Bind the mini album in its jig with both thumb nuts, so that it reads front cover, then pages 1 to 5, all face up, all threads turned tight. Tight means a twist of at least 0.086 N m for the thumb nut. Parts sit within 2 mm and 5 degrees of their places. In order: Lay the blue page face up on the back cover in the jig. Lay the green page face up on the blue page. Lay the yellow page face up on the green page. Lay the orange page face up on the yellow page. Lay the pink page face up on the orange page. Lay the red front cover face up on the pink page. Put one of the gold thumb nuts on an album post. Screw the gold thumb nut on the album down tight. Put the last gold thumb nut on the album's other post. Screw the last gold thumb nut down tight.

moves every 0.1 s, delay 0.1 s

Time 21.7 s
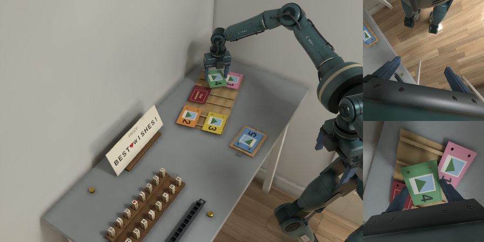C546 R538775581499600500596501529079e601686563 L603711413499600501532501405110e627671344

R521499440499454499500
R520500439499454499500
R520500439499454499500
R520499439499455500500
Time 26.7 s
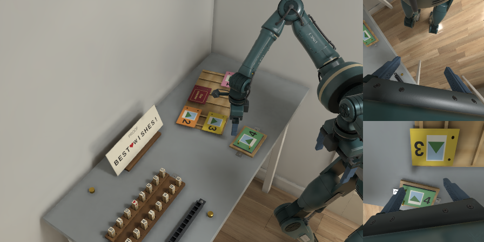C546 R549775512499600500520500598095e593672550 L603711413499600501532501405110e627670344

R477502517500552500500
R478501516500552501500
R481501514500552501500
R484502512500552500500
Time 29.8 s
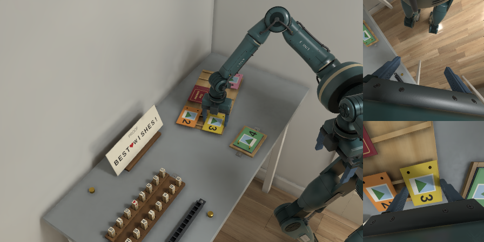C546 R533783524499600500595501469079e583675541 L603711413499600501532501405110e627671344

R509482493500460500500
R516487488500451500500
R522493484500448500500
R526497481500447499500
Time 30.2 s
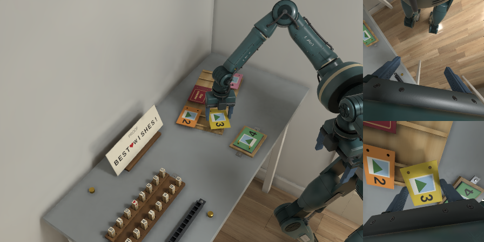C546 R537776521499600500598501522079e589672546 L603711413499600501532501405110e627671343

R527498481500448499500
R527499481500448500500
R527499480500447500500
R526499480500448500500
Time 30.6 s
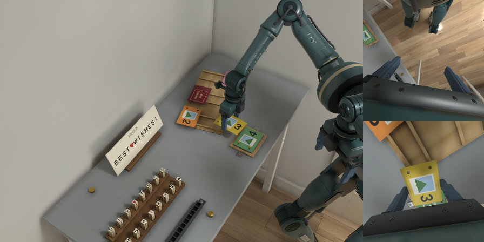C546 R548775513499600500554501584079e594673551 L603711413499600501532501405110e627671343

R525499481500448500500
R523499484500448500500
R519499486500448500500
R514500490500448499500
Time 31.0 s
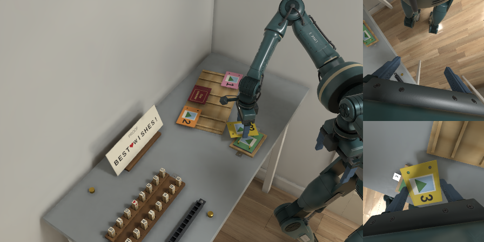C546 R559774505498600500479500598079e595674553 L603711413499600501532501405110e627670344

R510501493500451499500
R507503495499464499500
R505506496499479500500
R504510497500491500500
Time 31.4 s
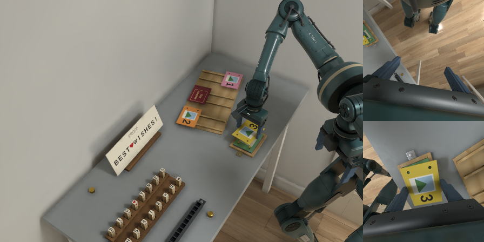C546 R564775501499600500422500562079e595677555 L603711413499600501532501405110e627670344

R502512499500497500500
R501509500
hold
hold
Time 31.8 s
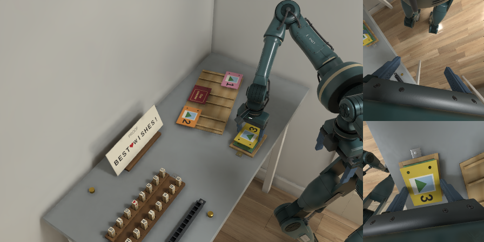C546 R565779500499600499417500555079e593679554 L603711413499600501532501405110e627670344

hold
R500502500
R500505500
R500508500
R500509500
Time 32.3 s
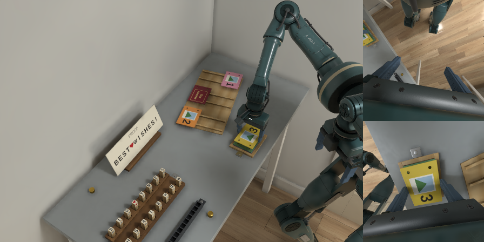C546 R565780500499600499417500556079e592679554 L603711413499600501532501405110e627670344

hold
R500502500
hold
hold
R500503500
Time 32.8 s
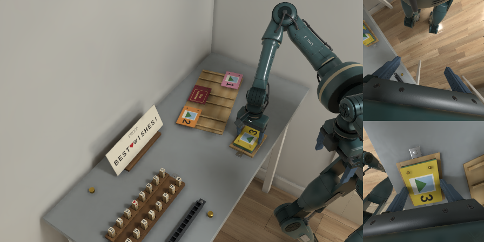C546 R565783500499600499417500556079e591680553 L603711413499600501532501405110e627670344

R500506499
R500505499
R500502500
hold
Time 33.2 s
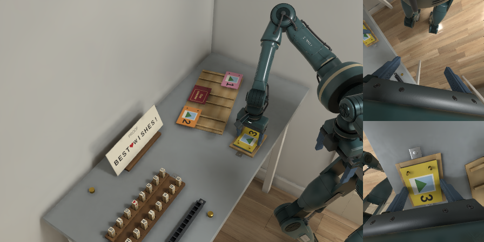C546 R565784500499600499417500556079e589681552 L603711413499600501532501405110e627670344

hold
R500500500501500500516
hold
hold
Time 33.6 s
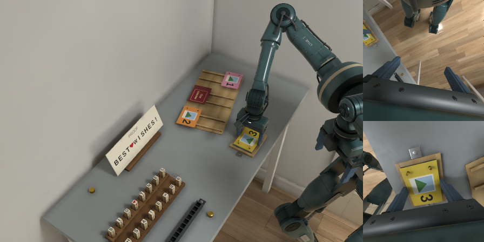C546 R565784500499600500417499556082e589680552 L603711413499600501532501405110e627670344

hold
R500498500
R499486501
R496475502500502500500
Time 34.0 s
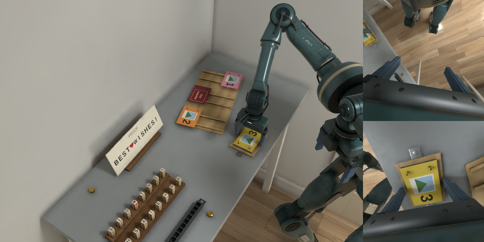C546 R565784500499600500417499556095e589680552 L603711413499600501532501405110e627670344

R487476507500512500500
R477484512500524500500
R469493517500537500500
R464499520500547500500
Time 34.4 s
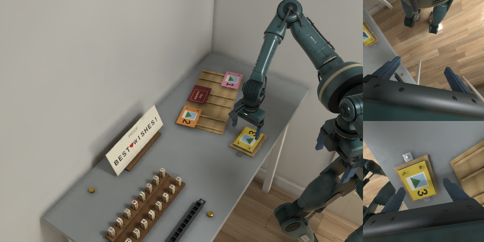C546 R560775503499600500428499570095e595678555 L604711413499600501532501405110e627671344

R461501522500551500500
R460501522500552500500
R461501521500552501500
R461502521501552501500
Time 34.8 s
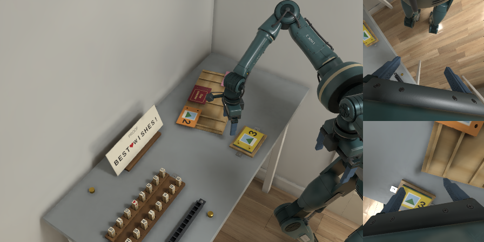C546 R544775512500600499493501600095e592678553 L603711413499600501532501405110e627670344

R461501521501551500500
R461501521500551500500
R461501521500552501500
R462501521500552501500
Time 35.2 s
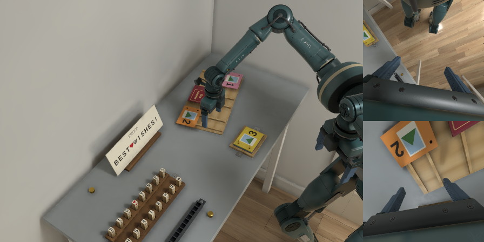C546 R527775521500600500565500576095e584679547 L603711413499600501532501405110e627670344

R465501520500551501500
R468502518500551500500
R475504514501547500500
R483507509501540500500
